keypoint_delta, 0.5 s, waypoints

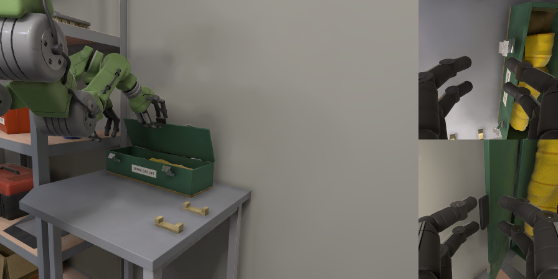R -182 103 1021, 42 64 64, -36 77 -53, 25, tips 18 -21 147, 18 21 147, -18 21 147, -18 -21 146. L -366 162 963, 9 98 15, 54 -17 82, 41, tips 19 29 146, 18 -29 146, -18 -29 146, -18 29 146. Base. Camera 332, 1 16 99, 100 -5 0

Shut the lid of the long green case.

R468551453499504496502497501t500500500i500500500m500500500r500500500 L500500500t500501500i500500500m500500500r500500500 B500500500
